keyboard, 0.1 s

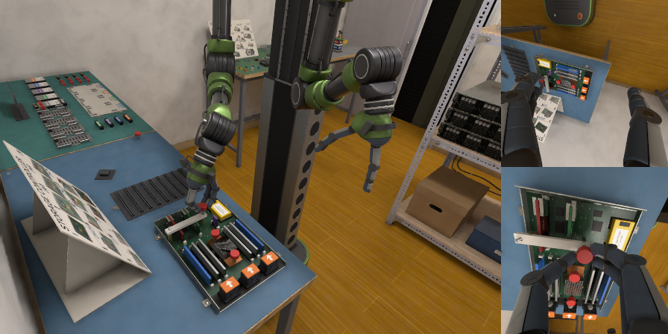R -98 610 679, 1 100 2, 59 -2 81, 20, tips 0 -20 145, 12 17 147, -12 17 146. L 254 398 611, -31 95 5, 66 25 -71, 126, tips 0 75 146, 12 -74 147, -12 -74 146. Base. Camera 702, 4 57 82, 100 -7 0

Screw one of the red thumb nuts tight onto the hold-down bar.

R> x3 thumb 0 -3 0 middle 0 -1 0
